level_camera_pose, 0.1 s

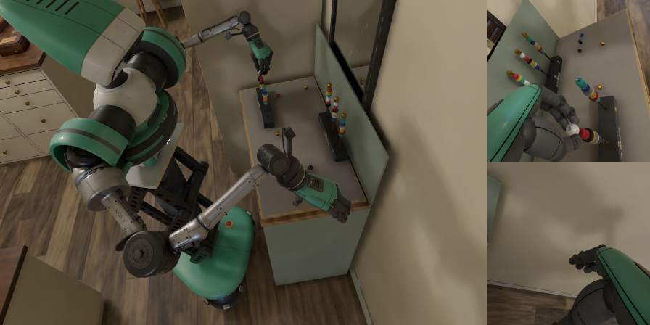R 91 707 391, 0 100 0, 97 0 -23, 96, tips 15 -12 123, 21 106 124, 4 106 125, -13 107 122, -28 104 102. L -47 827 1138, -4 100 1, -58 -3 82, 10, tips 15 -33 124, 24 -58 125, 6 -58 125, -10 -43 56, -22 -41 51. Base. Camera 1865, -11 78 61, 99 14 0
R523677348500600500597500477096t500500500i500500500m500500500r500500500l500500500 L488707535496600501442497582010t500500500i500500500m500500500r500500500l500500500 B500500500

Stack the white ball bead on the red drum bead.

L488708535496600501442497582000t501485495i498506498m499507497r500501500l501501501
